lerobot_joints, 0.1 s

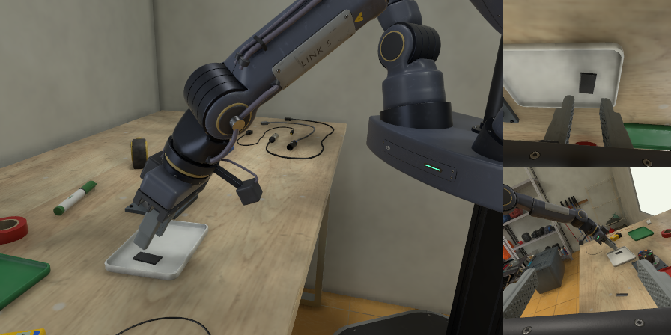R joints 77 14 15 121 56 90 47, 325 -309 281, 57 82 -7, 77 -56 -30, 110. L joints -8 66 -16 63 24 31 -54, 701 110 51, 39 -31 -87, 60 80 -1, 28. Torso joints 538. Camera 712 614 319, -28 -90 -33, -95 30 1
{"right_j1.pos": 76.6, "right_j2.pos": 14.2, "right_j3.pos": 15.0, "right_j4.pos": 121.2, "right_j5.pos": 56.1, "right_j6.pos": 89.6, "right_j7.pos": 46.5, "right_grip.pos": 100, "left_j1.pos": -8.4, "left_j2.pos": 65.8, "left_j3.pos": -15.5, "left_j4.pos": 63.1, "left_j5.pos": 23.7, "left_j6.pos": 30.5, "left_j7.pos": -54.5, "left_grip.pos": 25, "t1.pos": 538.0}

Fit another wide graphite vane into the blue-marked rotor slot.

{"right_j1.pos": 76.6, "right_j2.pos": 14.2, "right_j3.pos": 15.0, "right_j4.pos": 121.2, "right_j5.pos": 56.1, "right_j6.pos": 89.6, "right_j7.pos": 46.5, "right_grip.pos": 100, "left_j1.pos": -7.6, "left_j2.pos": 66.6, "left_j3.pos": -14.7, "left_j4.pos": 63.1, "left_j5.pos": 23.5, "left_j6.pos": 29.2, "left_j7.pos": -56.1, "left_grip.pos": 25, "t1.pos": 538.1}
